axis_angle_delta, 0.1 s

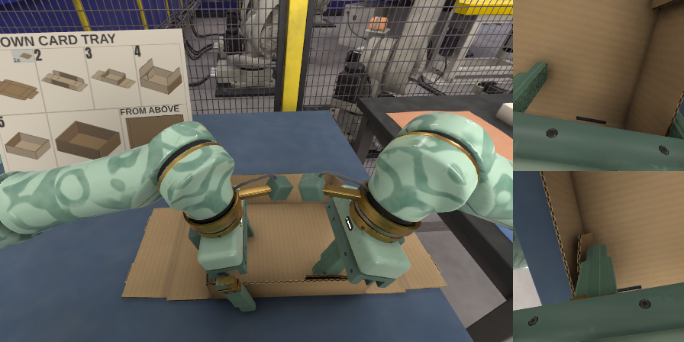R 439 -109 39, 1 33 -94, 100 -1 1, 0. L 470 0 16, 1 -26 -97, -100 2 -2, 110. Base. Head -3 40. Camera 258 -4 382, 77 -4 -64, -5 -100 0

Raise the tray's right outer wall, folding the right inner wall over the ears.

right position: 0.3 -0.3 -0.1; rotation: 0.23 0.83 0.50 0.3; gripper: 0.0
left position: 0.0 0.0 -0.2; rotation: 0.18 0.98 -0.05 0.7
base: 0.0 0.0 0.0
